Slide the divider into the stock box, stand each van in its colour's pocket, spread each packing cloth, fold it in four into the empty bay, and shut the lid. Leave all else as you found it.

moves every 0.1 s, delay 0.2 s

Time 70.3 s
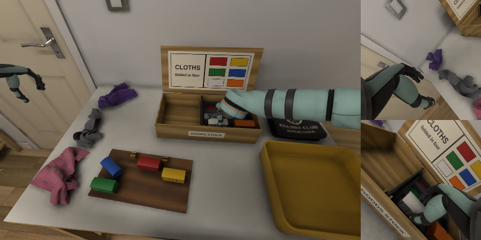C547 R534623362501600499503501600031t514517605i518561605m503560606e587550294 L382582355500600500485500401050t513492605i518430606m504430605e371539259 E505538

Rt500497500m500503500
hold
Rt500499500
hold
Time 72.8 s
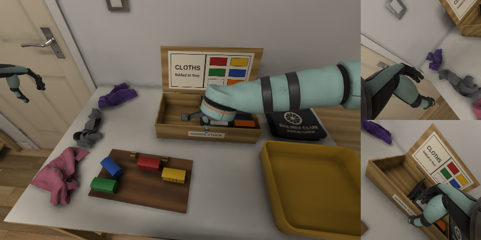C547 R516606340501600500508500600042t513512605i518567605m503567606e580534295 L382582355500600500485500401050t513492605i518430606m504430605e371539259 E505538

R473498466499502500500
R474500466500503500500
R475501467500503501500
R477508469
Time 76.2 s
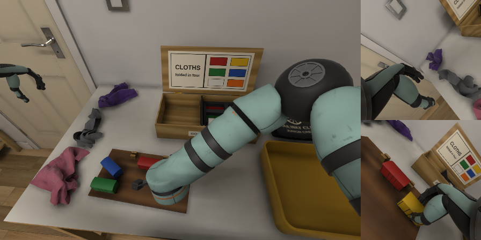C547 R492629310500600500515500599027t513519604i517560605m503559605e546539299 L383582355500600500485500401050t513492605i518430606m504430605e371539259 E505538

R501488499
R500481499
R500474499
R501466500
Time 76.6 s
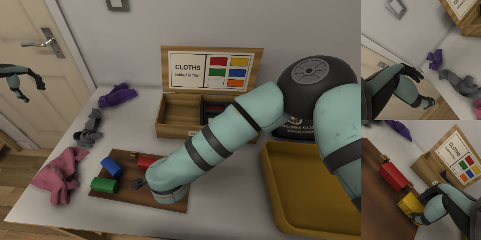C547 R492627310500600500515500599028t513519604i518560605m503559605e546538298 L383582355500600500485500401050t513492605i518430606m504430605e371539259 E505538

R503462501
R509462507500499500500
R515465514
R521474522
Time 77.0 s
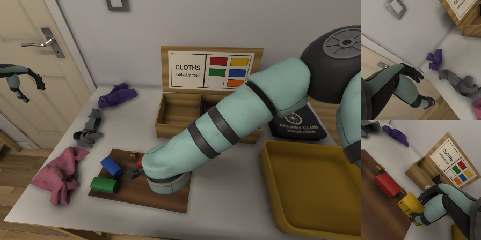C547 R493614311500600500515500599027t513519604i518560605m503559605e550527297 L383582355500600500485500401050t513492605i518430606m504430605e371539259 E505538

R526484527500499500500
R529492530500498500500
R530496531
R529498530500499500500
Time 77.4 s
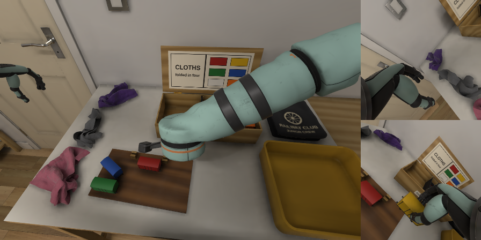C547 R501602320500600500514500599027t513519604i518560605m503559605e562520295 L383582355500600500485500401050t513492605i518430606m504430605e371539259 E505538

R529499530
R529499531501498500500
R529499531
R530499530500499500500
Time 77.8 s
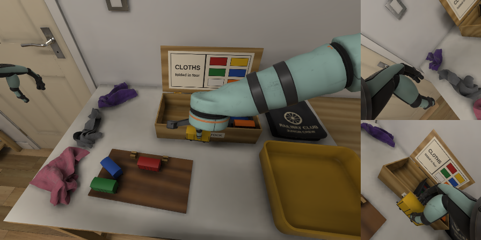C547 R515602336500600499511501599027t513519604i518560605m503559605e577522293 L383582355500600500485500401050t513492605i518430606m504430605e371539259 E505538

R529498530500499500500
R529498530501498500500
R529498530
R529499530501499500500
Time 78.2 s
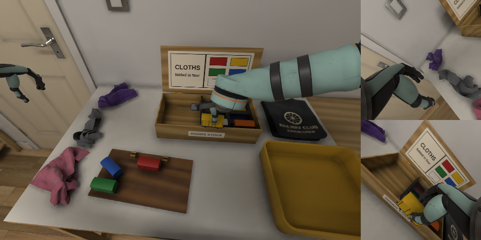C547 R526602349500600499509501600027t513519604i518560605m503559605e583525292 L382581355500600500485500401050t513492605i518430606m504430605e371539259 E505538

R529499531
R529498531501499501500
R529498530501498501500
R529498530
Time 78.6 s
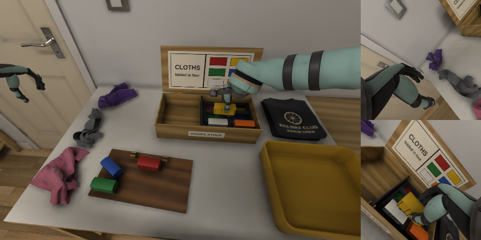C547 R539602363501600499507501600027t513519604i518560605m503559605e587529291 L382581355500600500485500401050t513492605i518430606m504430605e371539259 E505538

R529499530500499500500
R528501529
R525504526501499500500
R519511520
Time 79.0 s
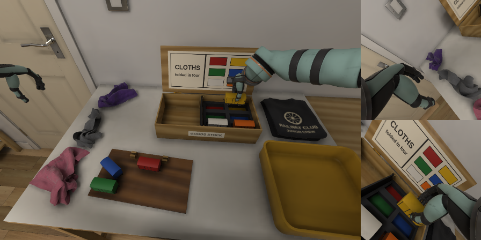C547 R552602377500600499505501600027t513519604i518560605m503559605e587535293 L382581355500600500485500401050t513492605i518430606m504430605e371539259 E505538

R514518514501499499500
R508520506
R502520500501500500500
R500516498
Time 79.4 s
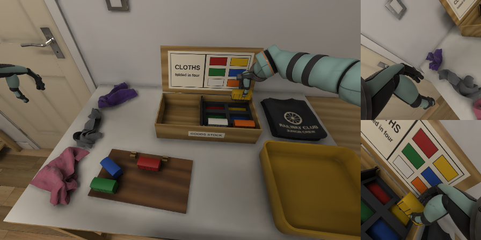C547 R561607387500600499503501600027t513519604i518560605m503559605e583545296 L382581355500600500485500401050t513492605i518430606m504430605e371539259 E505538

R500512498
R500508498
R500504498
hold
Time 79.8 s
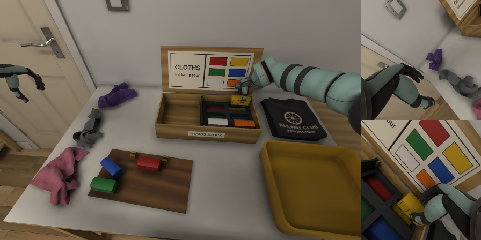C547 R561616388500600499503501600027t513519604i518560605m503559605e581551296 L382581355500600500485500401050t513492605i518430606m504430605e371539259 E505538

hold
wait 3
R501498497
hold
hold
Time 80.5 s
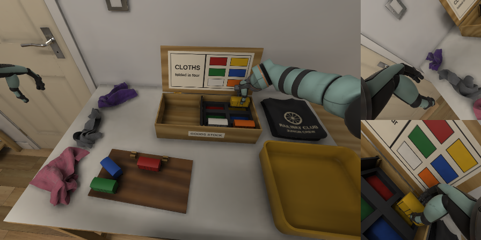C547 R561617388500600500503500600027t513519604i518560605m503559605e581551296 L382581355500600500485500401050t513492605i518430606m504430605e371539259 E505538

hold
R500499497
R500500497t499510498
R501502497
R501503496
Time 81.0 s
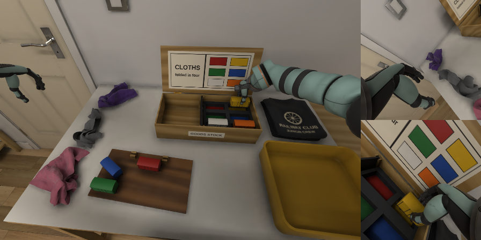C547 R561617388500600500503500600027t513519604i518560605m503559605e581551296 L382581355500600500485500401050t513492605i518430606m504430605e371539259 E505538

R501503497
R501503498
R501503498
R501503498
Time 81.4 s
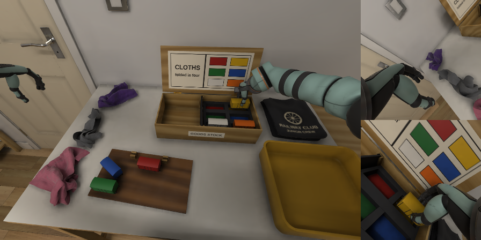C547 R561619387500600500503500600027t511519604i518559605m503559605e582552296 L382581355500600500485500401050t513492605i518430606m504430605e371539259 E505538

R500503498
R501498498
hold
Rt502511498
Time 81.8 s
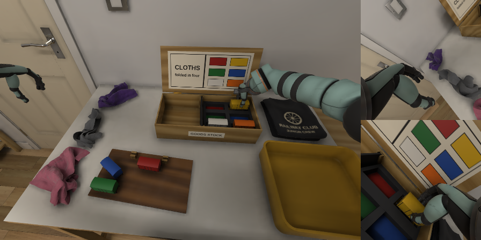C547 R561620388500600500503500600027t511519604i518559605m503559605e581553297 L382581355500600500485500401050t513492605i518430606m504430605e371539259 E505538

hold
hold
hold
hold
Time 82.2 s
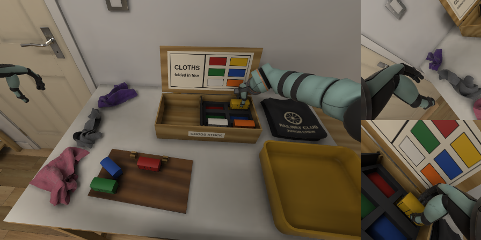C547 R561620387500600500503500600027t512519604i518559605m503559605e581553296 L382582355500600499485500401050t513492605i518430606m504430605e371539259 E505538

R500499497
R499499497
R500500498
R500501498
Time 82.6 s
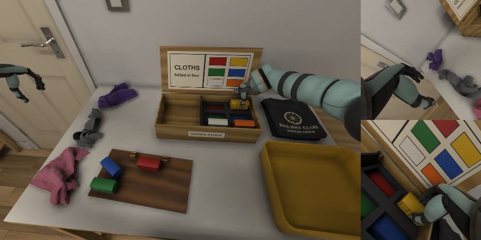C547 R561620387500600500503500600027t512519604i518559605m503559605e581553296 L382581355500600500485500401050t513492605i518430606m504430605e371539259 E505538

R501502498
R501503498
hold
R501502499
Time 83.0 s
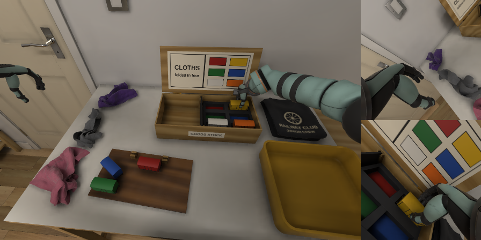C547 R561621387500600500503500600027t513519604i518559605m503558605e581553297 L382581355500600500485500401050t513492605i518430606m504430605e371539259 E505538

hold
R501499499
R501498498
hold
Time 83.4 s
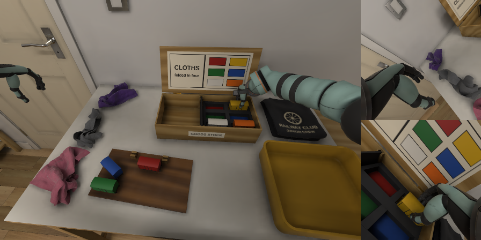C547 R561621388500600500503500600027t512519604i518559605m503558605e581554297 L382582355500600500485500401050t513492605i518430606m504430605e371539259 E505538

hold
hold
hold
Rt501507499i500496500m500498500
R501498498t500501500i500499500m500499500
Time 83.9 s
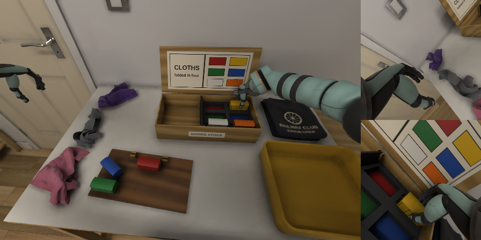C547 R561621387500600500503500600028t512519604i518559605m503559605e581553296 L382581355500600500485500401050t513492605i518430606m504430605e371539259 E505538

R501497498t500499500i500501500m500501500
Rt500499500i500501500m500502500
Rt500498500i500502500m500503500
R500498497i500502500
Rt500498500i500502500m500503500
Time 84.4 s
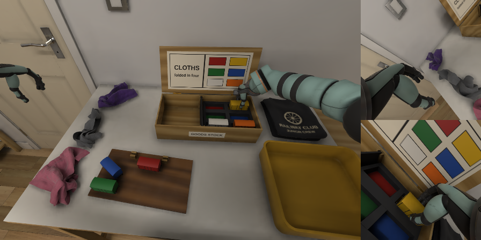C547 R561621387500600500503500600031t512517605i518561605m503560605e581553296 L382581355500600500485500401050t513492605i518430606m504430605e371539259 E505538

R501498498i500501500
hold
hold
hold
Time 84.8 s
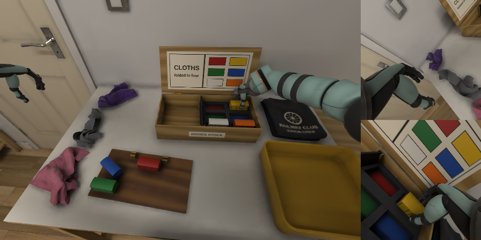C547 R561621387500600500503500600035t512515605i518563605m503562605e582553296 L382581355500600500485500401050t513492605i518430606m504430605e371539259 E505538

R500495498
R500492498
R501490497
R501489497
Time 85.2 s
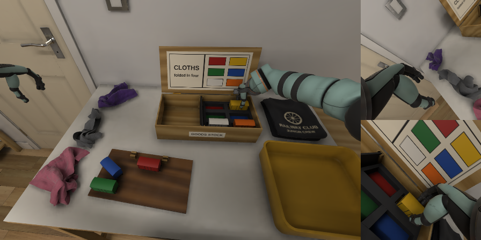C547 R561620387500600500503500600035t512515605i518563605m503563605e582552296 L382582355500600500485500401050t513492605i518430606m504430605e371539259 E505538

R501491498t501500500
R501493498
R500495498
hold
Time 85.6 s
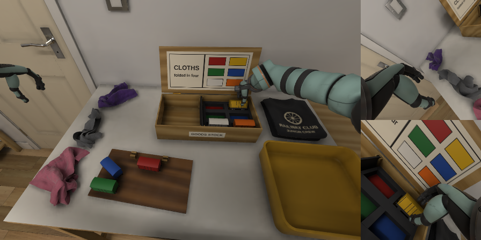C547 R561616387500600500503500600035t512515605i518563605m503563605e583550296 L382581355500600500485500401050t513492605i518430606m504430605e371539259 E505538

hold
Rt500501500
hold
R501499497
R500500496
R500501495500501500500
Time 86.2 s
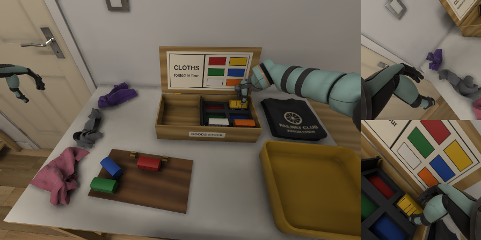C547 R561616386500600500503500600035t513516605i518563605m503563605e583549296 L382581355500600500485500401050t513492605i518430606m504430605e371539259 E505538

R500501495
R499501495
R499501496
R500501497
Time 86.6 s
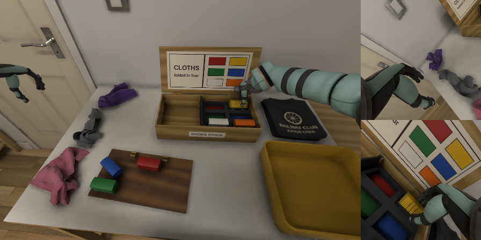C547 R560617385500600499504501600034t513516605i518563605m503563605e584549295 L382581355500600500485500401050t513492605i518430606m504430605e371539259 E505538

R500502497500501500500
R501502497
R501502498
R501502498
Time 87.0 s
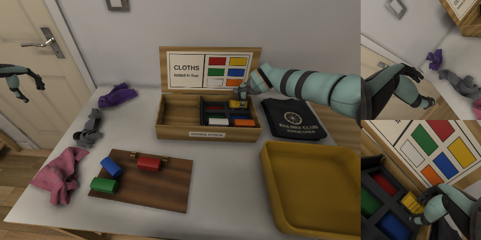C547 R560618385500600499505501600034t513516605i518563605m503563605e584549295 L382581355500600500485500401050t513492605i518430606m504430605e371539259 E505538

R501498498
hold
hold
hold
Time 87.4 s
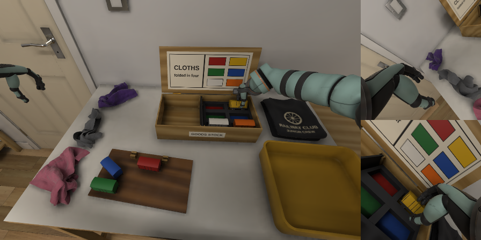C547 R560618385500600500505500600035t513516605i518563605m503563605e584549295 L382582355500600500485500401050t513492605i518430606m504430605e371539259 E505538

hold
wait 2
R500499497
R500500496
R501499495
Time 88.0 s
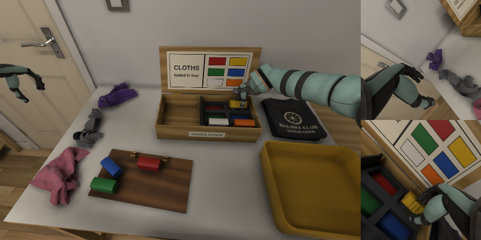C547 R560618385500600499505501600035t513516605i518563605m503563605e584549295 L382581355500600500485500401050t513492605i518430606m504430605e371539259 E505538

R501499494
R501500495
R501500495
R501500495i500501500
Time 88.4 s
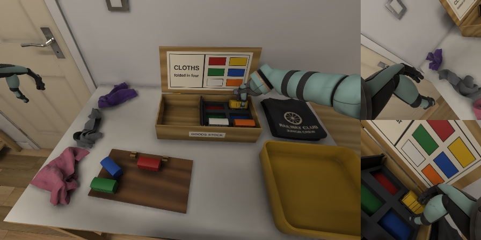C547 R560618383500600500505500600035t513516605i518563605m503564605e585548295 L382582355500600500485500401050t513492605i518430606m504430605e371539259 E505538

R500500495m500499500
R500500495
R501500495
R501501495
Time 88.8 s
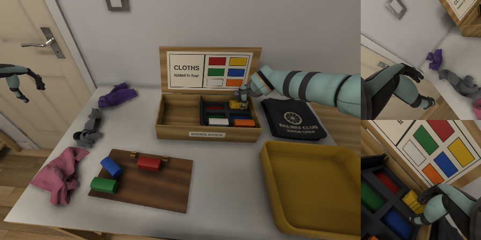C547 R560618382500600500505500600035t513516605i518563605m503563605e587547294 L382582355500600500485500401050t513492605i518430606m504430605e371539259 E505538

R501501495500500500500
R501501495
R501500495
R501500496
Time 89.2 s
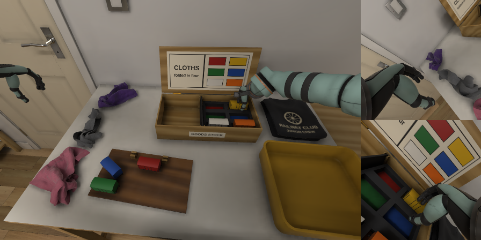C547 R560619380500600500505500600034t513516605i518563605m503563605e588547294 L382582355500600500485500401050t513492605i518430606m504430605e371539259 E505538

hold
Ri500499500
hold
R501500498
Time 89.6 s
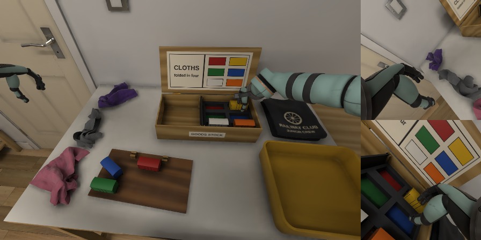C547 R560619380500600500505500600035t513516605i518563605m503563605e588546294 L382582355500600500485500401050t513492605i518430606m504430605e371539259 E505538

hold
hold
R501500499
hold
R501500499
R501501500
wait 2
R501502500m500501500
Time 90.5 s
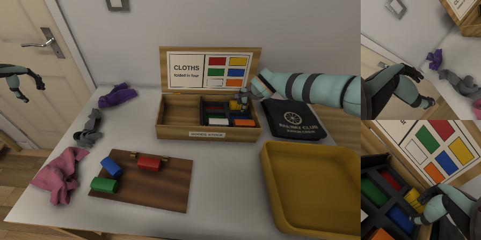C547 R560619380500600500505500600034t513516605i518561605m503563605e588547294 L382581355500600500485500401050t513492605i518430606m504430605e371539259 E505538

Ri499502501
Ri499503501
R501502500i500504501
hold
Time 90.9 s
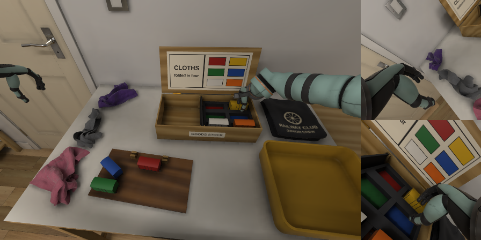C547 R560619380500600500505500600033t513516605i518561605m503562605e588547294 L382582355500600500485500401050t513492605i518430606m504430605e371539259 E505538

Ri500505501
Ri500504500
hold
R501499499i500505500
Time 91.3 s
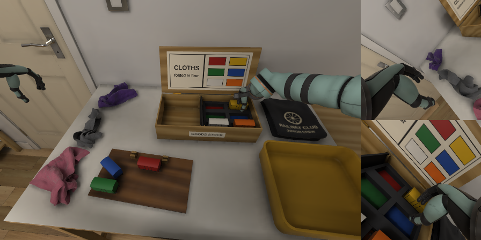C547 R560620381500600500505500600034t513516605i517561605m503563605e588547294 L382581355500600500485500401050t513492605i518430606m504430605e371539259 E505538

R501493499
R500487499
R500483498i501500500
R501482498i500498500
R501485498i500497500
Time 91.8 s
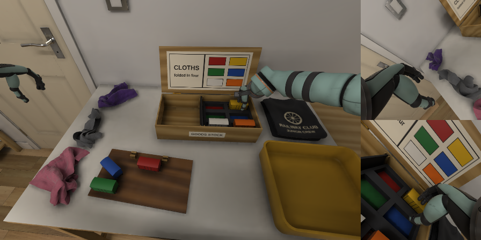C547 R560616380500600500505500600036t513516605i517566605m503563605e588544293 L382581355500600499485499401050t513492605i518430606m504430605e371539259 E505538

R501489498
hold
hold
hold
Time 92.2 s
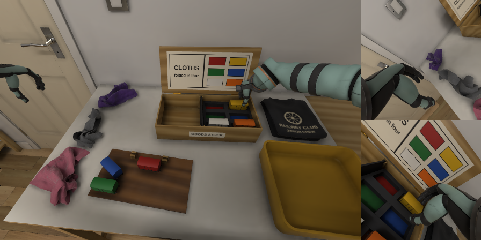C547 R560611380500600500505500600035t513516605i518563605m503563605e589542293 L382581355500600500485500401050t513492605i518430606m504430605e371539259 E505538

hold
R496494495t500497500i500503500m500503500
R490488491t500496500i500504500m500504500
R482485485
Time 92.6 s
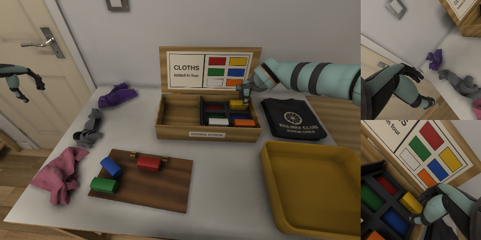C547 R560611380500600500505500600035t513516605i518563605m503563605e589542293 L382581355500600500485500401050t513492605i518430606m504430605e371539259 E505538

R474486480
R469490477500501500500
R466496475
R464499475500501501500
